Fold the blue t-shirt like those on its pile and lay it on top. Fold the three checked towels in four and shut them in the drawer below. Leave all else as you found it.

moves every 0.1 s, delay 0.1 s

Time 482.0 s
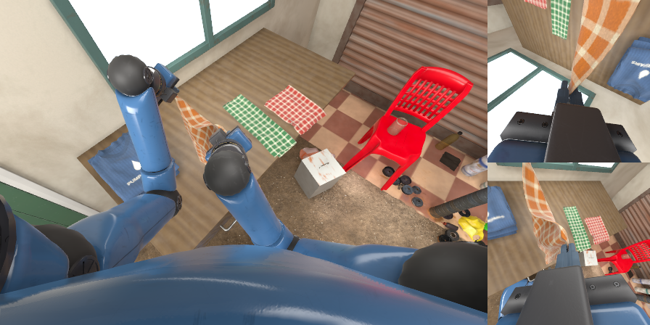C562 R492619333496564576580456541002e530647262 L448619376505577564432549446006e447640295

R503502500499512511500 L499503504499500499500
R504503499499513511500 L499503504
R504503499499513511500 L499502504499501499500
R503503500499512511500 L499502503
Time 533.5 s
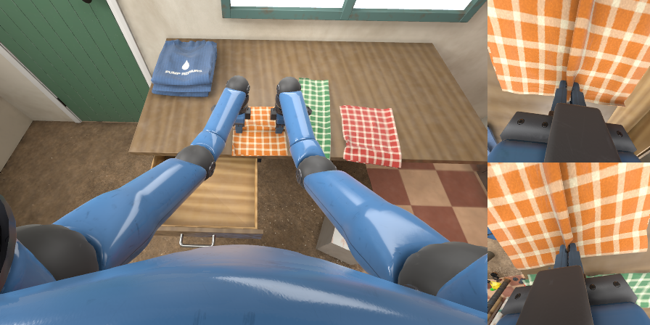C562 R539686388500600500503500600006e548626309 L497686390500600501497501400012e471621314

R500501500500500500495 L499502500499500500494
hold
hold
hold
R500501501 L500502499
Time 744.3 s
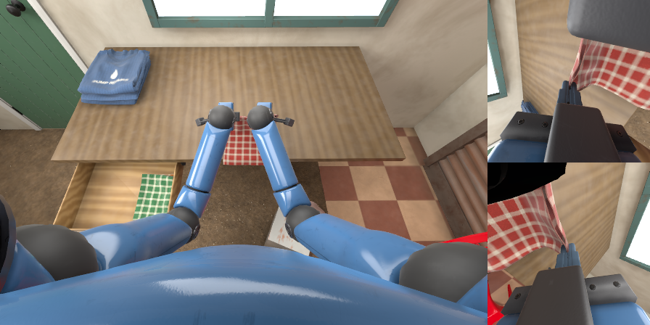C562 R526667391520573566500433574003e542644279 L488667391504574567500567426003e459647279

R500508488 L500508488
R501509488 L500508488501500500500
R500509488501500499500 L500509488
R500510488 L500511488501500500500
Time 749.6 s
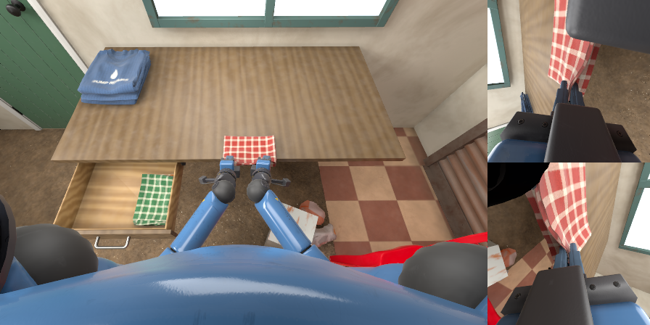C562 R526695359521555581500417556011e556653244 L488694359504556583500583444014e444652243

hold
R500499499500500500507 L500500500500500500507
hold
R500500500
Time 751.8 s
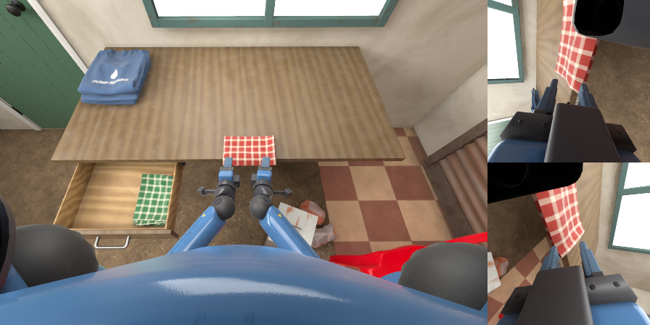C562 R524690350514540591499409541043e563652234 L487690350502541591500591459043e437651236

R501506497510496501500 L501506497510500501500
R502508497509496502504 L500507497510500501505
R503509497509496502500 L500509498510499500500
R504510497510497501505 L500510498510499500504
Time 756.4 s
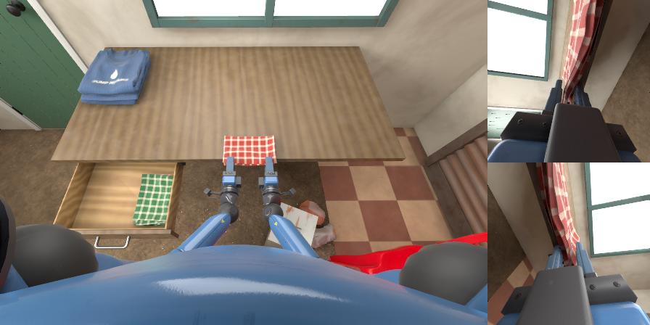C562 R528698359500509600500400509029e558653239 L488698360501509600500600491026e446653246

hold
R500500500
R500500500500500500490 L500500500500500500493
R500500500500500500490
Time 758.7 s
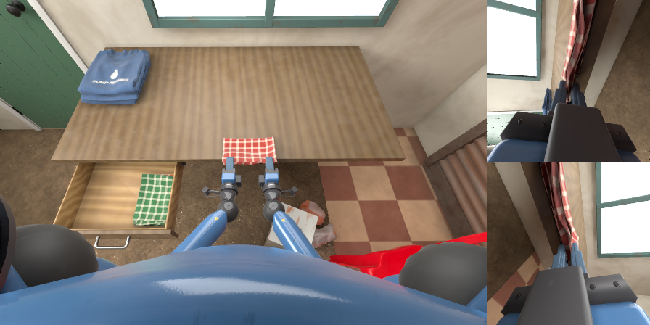C562 R528693357501525597500403525013e562652232 L488693357500524597500597476014e441652240

R500488496491500500500 L500487496491500499500
R500488496491500500500 L500487497492500499500
R500488497492500500500 L499488497492500500500
R499489498492500500500 L500489497492500500500
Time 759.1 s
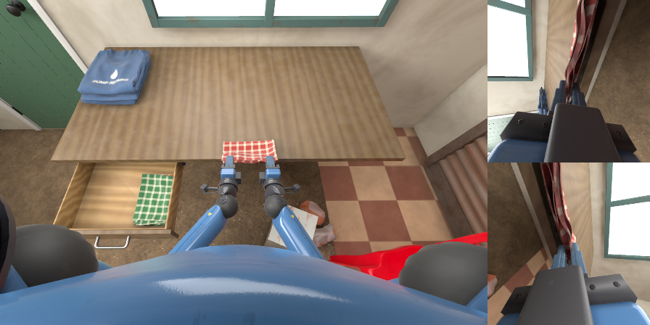C562 R528688355500537593501407537013e562651230 L488687356501537593500593463014e440652238

R499490498493500499500 L500490497493500500500
R500491498493499499500 L500491498494500500500
R500492498494500500500 L500492499494500500500
R500493499496500500500 L500493499495500500500
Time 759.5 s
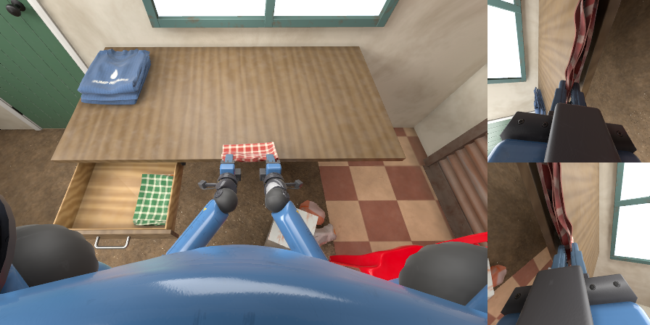C562 R528684354500547588500412547013e562652231 L488683354501547588500588453012e440652239

R499496499498500500500 L500496499497500500494
L500499500499500500494
R500500500 L500499500500500500494
hold
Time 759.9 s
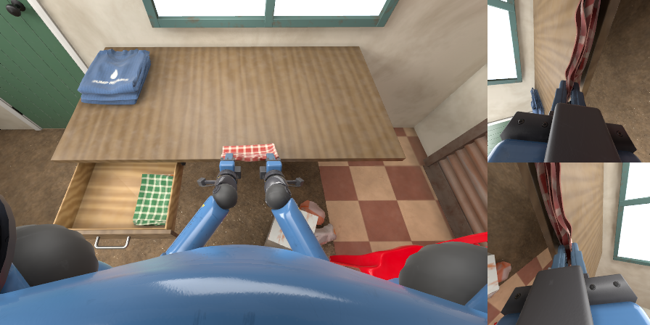C562 R527682354500550587500413550013e562652231 L488682354501550586500586450012e440652239

hold
L500500500
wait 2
R500495500496500500500 L499495500497499500500
R500490499493500500500 L499490499494499500500
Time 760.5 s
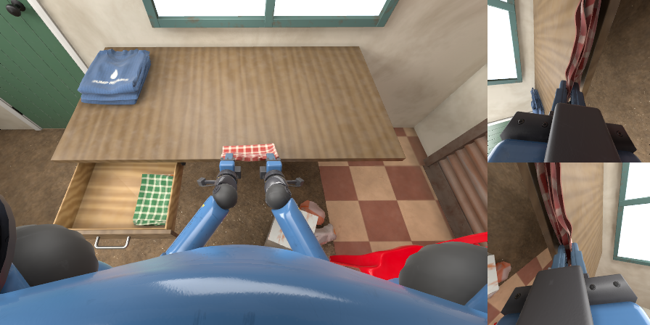C562 R527682354500550586500414550013e562652231 L488682354501551586500586449012e441652239

R499487498490500500500 L499487498491500500500
R498486498489500500500 L498485498489500500500
R497484498488500500500 L497484498487500500500
R496484498486500500500 L497484498487500500500
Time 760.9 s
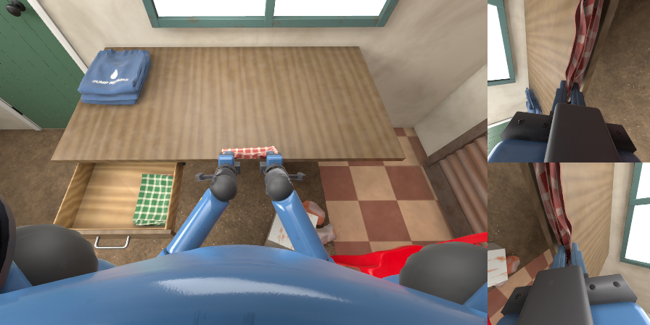C562 R527676353500563578500422563013e559652237 L487676353500563578500578437011e444652243

R495483498486500500500 L495484498487500500500
R494483498487500500500 L494483498487500500500
R492484498488500500500 L492484498488500500500
R490485498489500500500 L490485498489500500500
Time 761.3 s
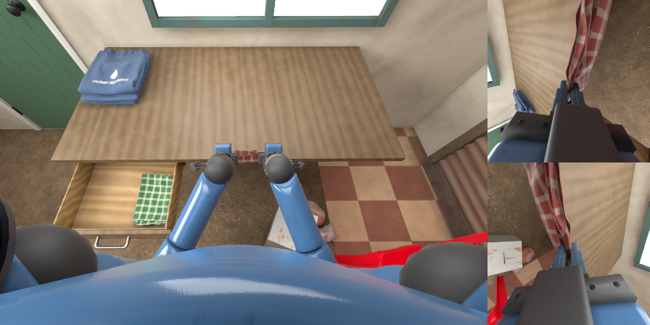C562 R524669352500577564500436577013e554653248 L485669352501577564500564423006e449653251

R488486498490500500500 L488486498490500500500
R486487498491500500500 L487487499491499500500
R486490499492500500500 L486489499492499500490
R487491500493500500500 L487491499492500500500
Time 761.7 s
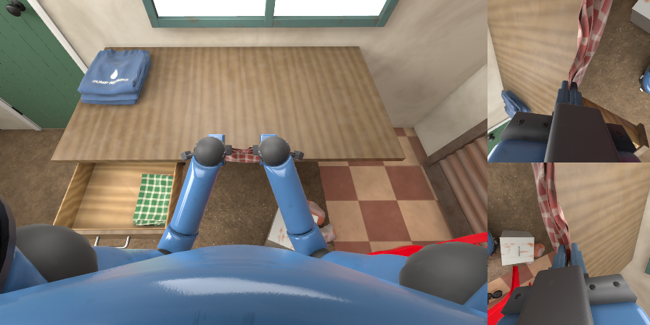C562 R519663351500585552500448585013e548651259 L480663352500585552500552415006e452652258

R488493500493500500500 L488493500493500500500
R490494499494500500500 L490494500495500500500
R495497499 L494496499
hold
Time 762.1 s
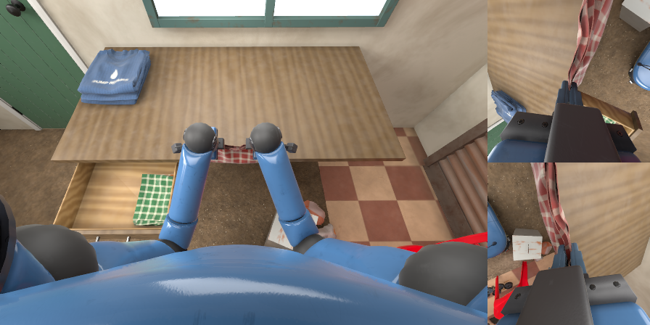C562 R514660351500590544500456590012e545650265 L475660351501590544500544410005e453652262

hold
R500499500
hold
L500501500499500500500
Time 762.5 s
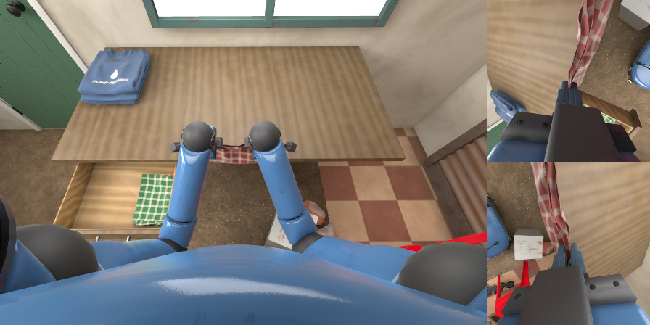C562 R514660351500590544500456590012e545650265 L475660351501590544500544410005e452652263

hold
hold
L500499500
hold
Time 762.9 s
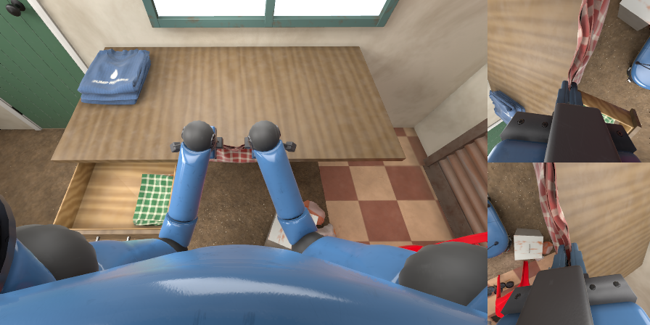C562 R514660351500590544500456590012e545650265 L475660351501590544500544410005e453652263

hold
hold
hold
hold
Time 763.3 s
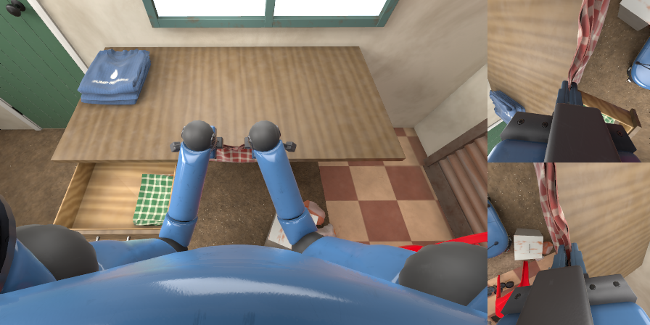C562 R514660351500590544500456590012e545650265 L475660351501590544500544410005e453652263

hold
hold
hold
B500504500
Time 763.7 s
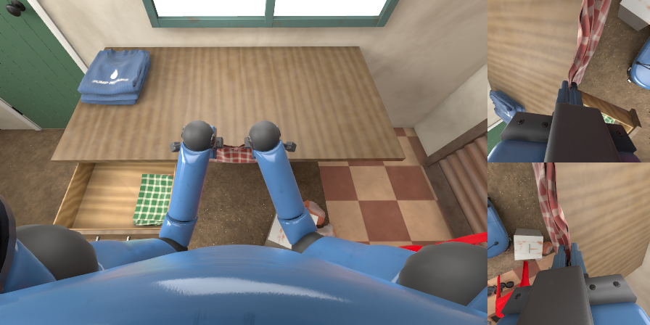C562 R514660351500590544500456590012e545650265 L475660351501590544500544410005e453652263

B500512501
B500522501
B500530501
B500538502
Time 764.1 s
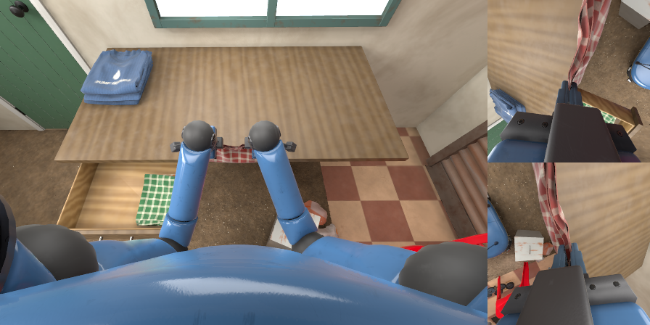C562 R513660351499590544500456590012e541650265 L474660351500590544500544410005e449652263

B499544503
B499549503
B500553502
B500555503
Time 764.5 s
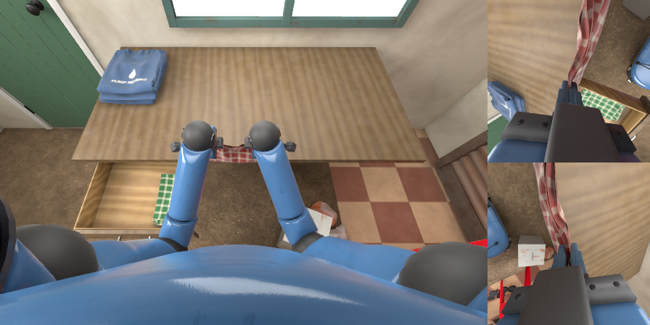C562 R514660351500590544500456590012e541650265 L475660351501590544500544410005e449652263

B499557503
B499558503
B500557503
B500555503
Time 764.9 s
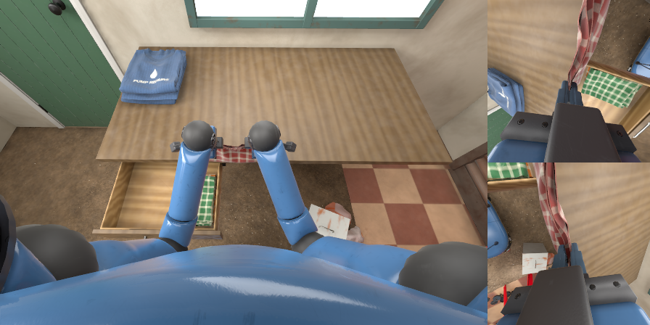C562 R514660351500590544500456590012e542650265 L475660351501590544500544410005e450652263

B500551503
B500545502
B500539502
B499533502
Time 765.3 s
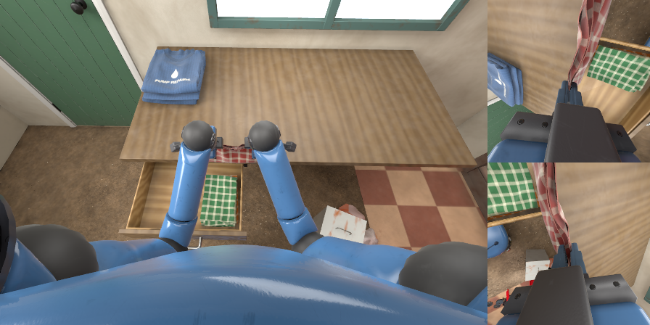C562 R514660351500590544500456590012e544650265 L475660351501590544500544410005e452652263

B499526502
B500517501
B500509500
R503500500
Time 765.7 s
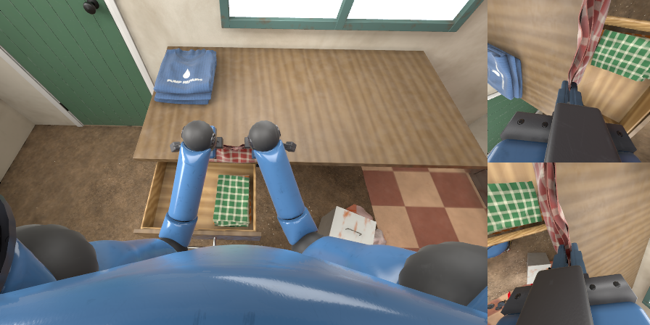C562 R514660351500590544500456590012e546650265 L475660352501590544500544410005e454652263

hold
hold
hold
hold
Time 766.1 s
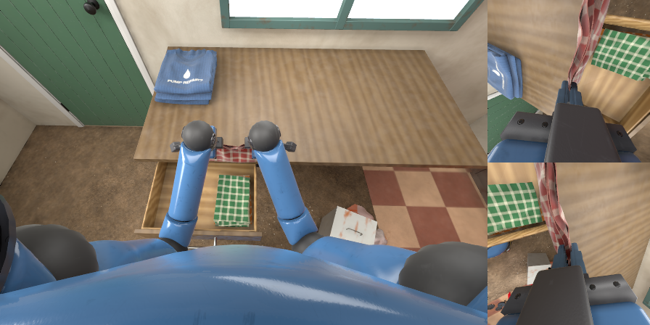C562 R514660351500590544500456590012e544650265 L474660351500590544500544410005e452652263

hold
hold
hold
hold
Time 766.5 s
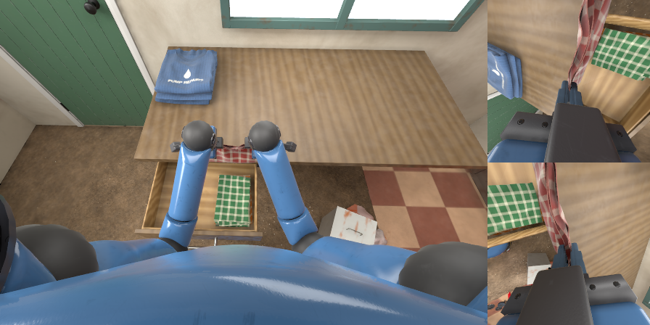C562 R514660351500590544500456590012e545650265 L475660351501590544500544410005e453652263

R499500500
R494500500 L494500500
R489499499 L488500500
R486499499 L485500500
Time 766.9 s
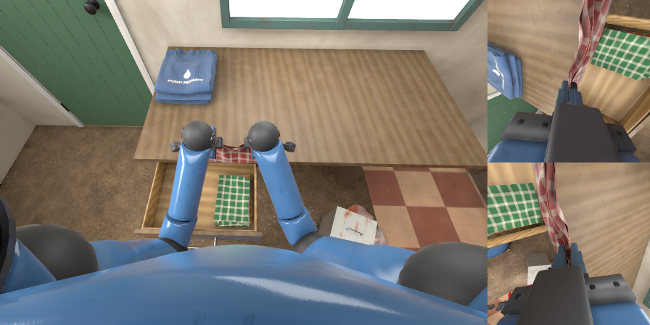C562 R512660351500590544500456590012e544649266 L473660352501590544500544410005e452652263

R484500499499501500500 L484500500499501500500
R483501499 L484500500
R482501499 L482500500
R481501500 L480501500
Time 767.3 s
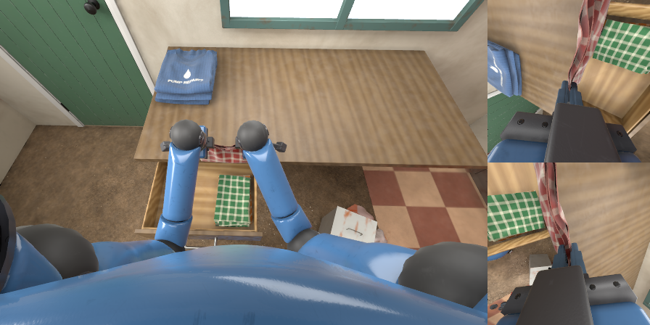C562 R505661351500590543501457590012e541648268 L466660352501590543499543410005e451652262

R479500500499501500500 L479501500499500501500
R478501499 L478502500
R478501499499501500500 L478502501499501500500
R477502499 L477502500499501500500
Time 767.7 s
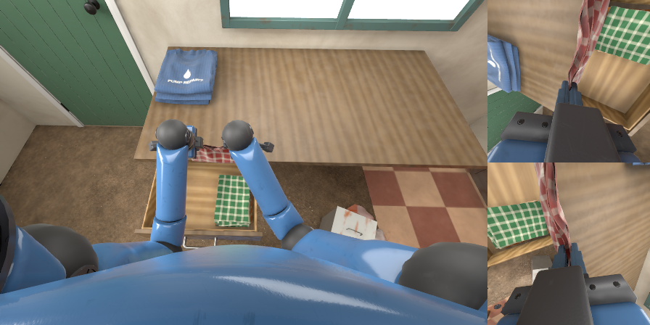C562 R496661351501591542502458591012e536647270 L457661352501591542498542409005e449652261

R476502500499501501500 L477502500
R477503500 L476504500499500501500
R476504500499500500500 L475505501
R474507500499500500500 L474506501498500500500
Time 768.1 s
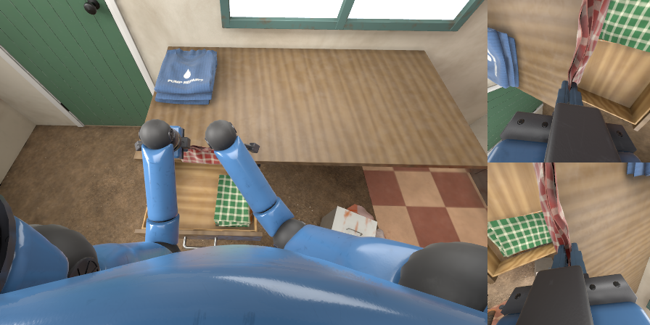C562 R486662351501591540503460591012e530644273 L446662352501591541497541409005e447652261

R473509501499500500500 L474509500
R474512500498500500500 L474512500498500500500
R474513500 L474514500
R476515500499500501500 L476515501499500501500
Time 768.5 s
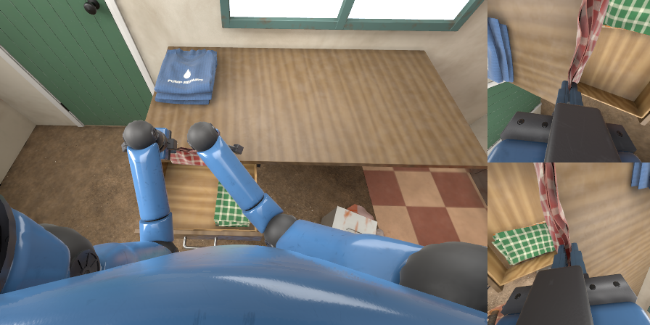C562 R474667351502592538503462592012e524641275 L435667352502592538497538408005e446652261

R479516500499500501500 L479516500498500501500
R483516500 L483516500
R486516500498500500500 L487516500499500500500
R490517501 L490517500499500500500
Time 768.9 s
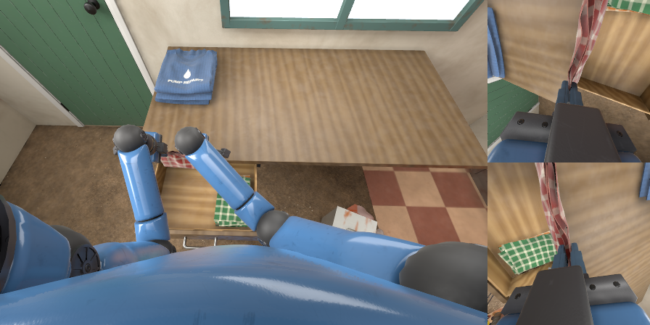C562 R465674351501593537503463593012e520639277 L426674353501593536497536407005e445652261

R492517501 L492518500499500500500
R494518500499499501500 L493518500499500500500
R494518501 L494518501499500500500
R495519501499500500500 L495518501499500501500
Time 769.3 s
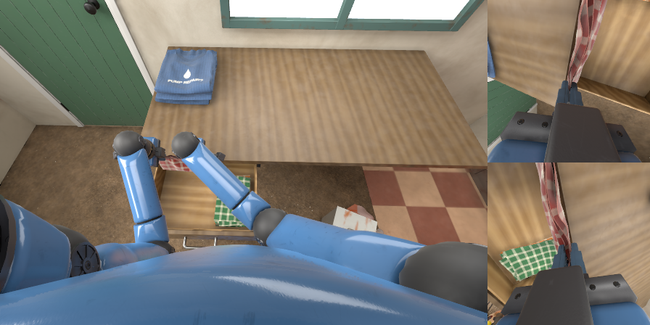C562 R462682352501594535503465594011e519638278 L422682353501594535497535406005e444652260

R496518501 L496518501499500501500
R497517501499500500500 L497518501499500500500
R498516501 L498516501
R500515501 L499514501499500500500
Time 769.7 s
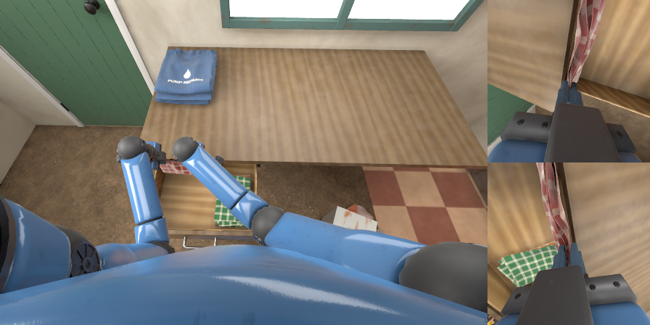C562 R460691352501594533503467594011e518637279 L421691354501594533497533406005e444652260

R500513501 L500513501
R500508500 L500507501
L500502500
R501500499499500500500
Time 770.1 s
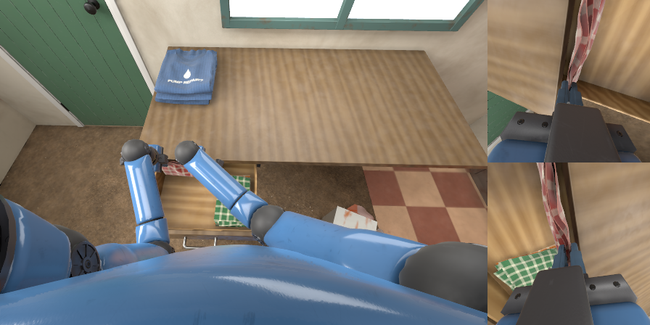C562 R460695353501594533503467594011e518637279 L420695354501595533497533406005e444652260

hold
R500499500
hold
hold
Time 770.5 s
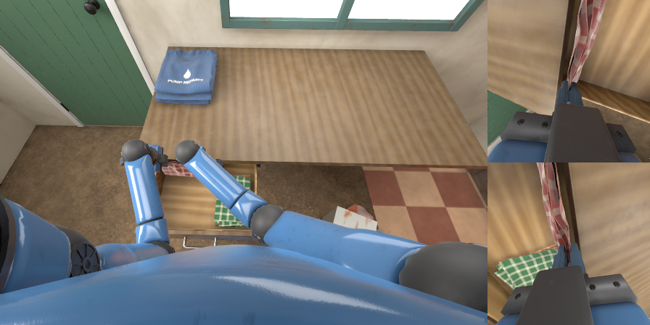C562 R460695353501595532503468595011e518637279 L421695354501595533497533406005e444652260

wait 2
R500504499499500501500 L500503499
R500508499498500502500 L500508499
R500510498498499502500 L500510498
R500509497498499503500 L500509497
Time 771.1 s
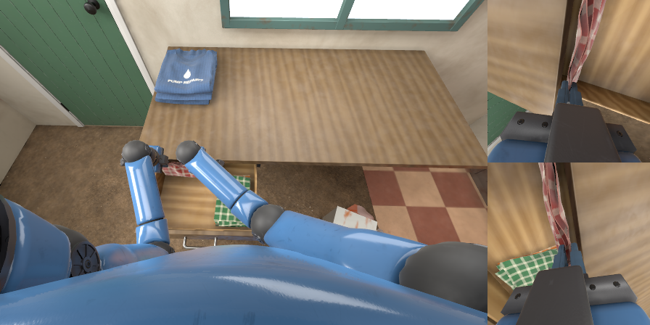C562 R460697352499595531503469595011e518637279 L420697354501595533497533406005e445652259

R500509494498499503500 L500508493
R500507491498499503500 L500508489
R500507487497499503500 L500508486
R500508484497499503500 L500507485
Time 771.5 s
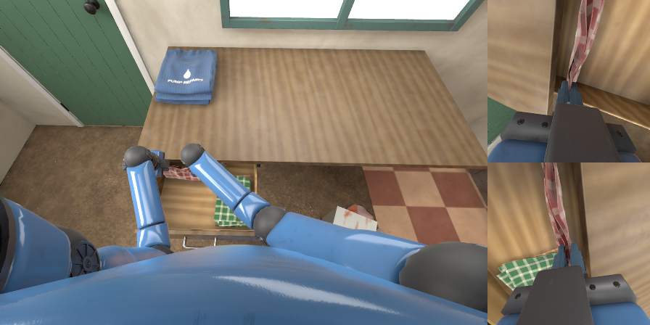C562 R460701349495596527503473596011e521639277 L420701350501594533497533406005e446653255

R499509484498500503500 L500509485
R499510485499500502500 L500510486499500500500
R500511486499499502500 L500512485
R500512486500499503500 L499512486
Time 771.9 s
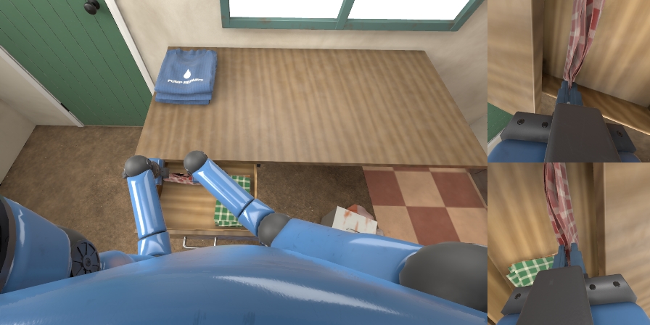C562 R459706343491597525503476597011e524642274 L420705344501595532497532405005e448653249

R500513485 L499513486499500500500
R500513486500500502500 L500513486
R499513487499500502500 L500514486499500500500
R500514487499499502500 L500513487
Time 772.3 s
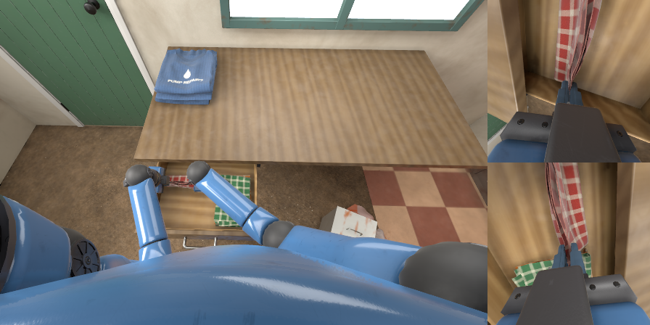C562 R459711336487596524504476597011e526644270 L420711338501595531497531405005e450653245

R500514487499499502500 L500513487499500500500
R500513488499500502500 L500513487
R500512488499500502500 L500513489
R500512489 L500512489499500500500
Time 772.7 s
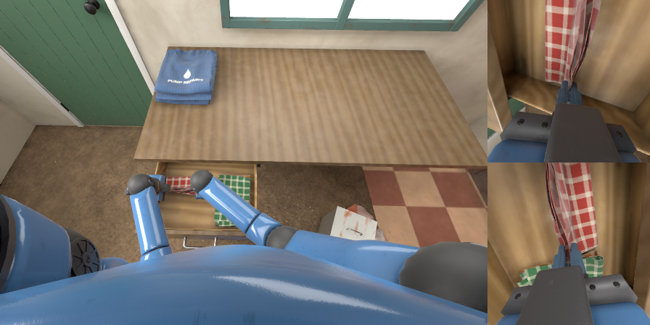C562 R459717331485596523504478597011e529646267 L420717332501595530497530405005e451652241

R499511490499500501500 L499511490
R500511491 L499511490499500501500
R500510491499499500500 L500510491
R500509492 L500508492499500500500
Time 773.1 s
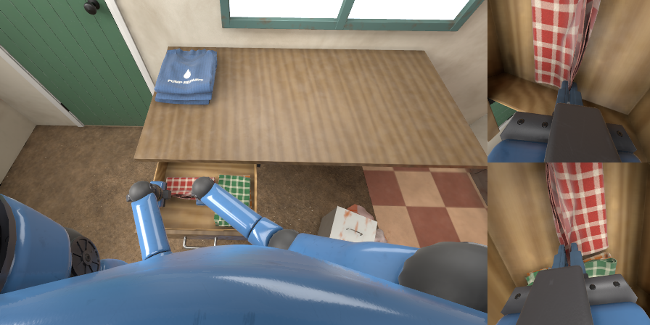C562 R459723327483596521504479598011e529646265 L420722328501596529496529404005e453652239

R500507493 L500507493
R500506494 L500506494499500500500
R500504497 L500504497
R500501499
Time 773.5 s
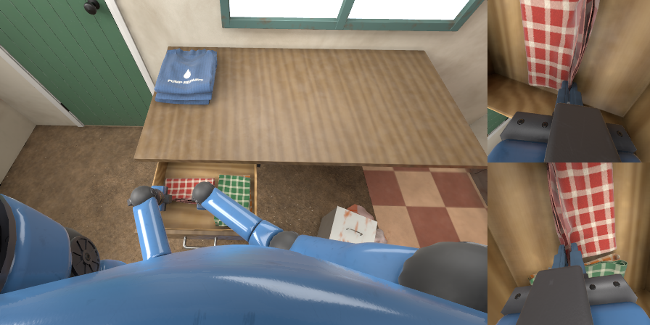C562 R459726324483596521503479598011e529646264 L420726325501596528496528404005e453652238

hold
hold
R500499499 L500499499500500500510
R500498498500500500510 L500498498500500500514
R500498497500500500508 L500498496499500500500
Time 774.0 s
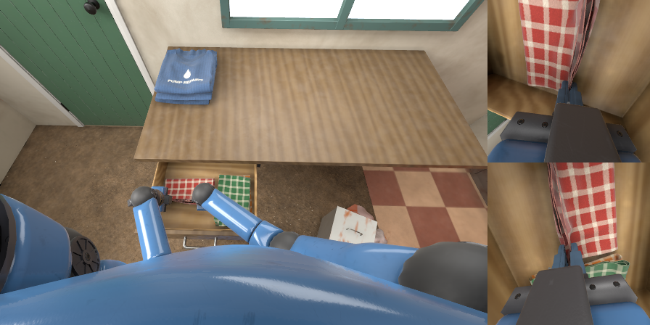C562 R459726323483596521503479598011e530647264 L420725325501596528496528404005e453652238

R500497496499500500515 L500497495498500500521
R500497495498500500500 L500497495497500500500
R500497494498500500513 L500497494497500500505
R499496493498500500500 L500496494497500500500
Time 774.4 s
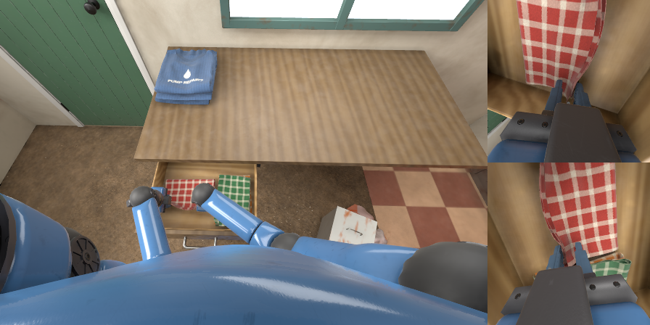C562 R459724321483597519503481598031e530647263 L420724322501597524496524403031e454652238

R499494492497500500500 L500495492496500500500
R500493492497500500500 L500493492496500500500
R500492493497500500500 L500492492497500500500
R500489495497500500500 L500488495497500500500
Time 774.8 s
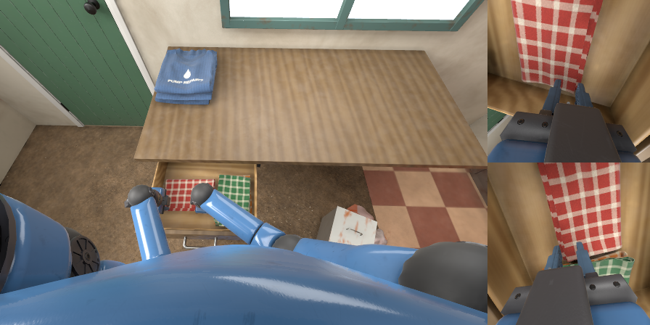C562 R459721318483597515503486599031e531647262 L419721319501598519496519402031e454652237

R500484497498500500500 L500485497496500500500
R500480499 L499479500496500500500
R500476501 L500475501497500500500
R500473504 L500474504498500500500
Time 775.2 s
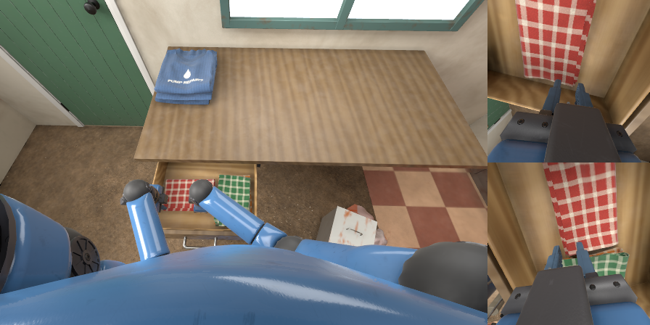C562 R459713317483598513503487599031e532648262 L419713319501599514496514401031e453652238

R500473507 L500474507
R500472510501500500500 L500472510499500500500
R500473512 L501473512
R500484508 L500484508499500500500
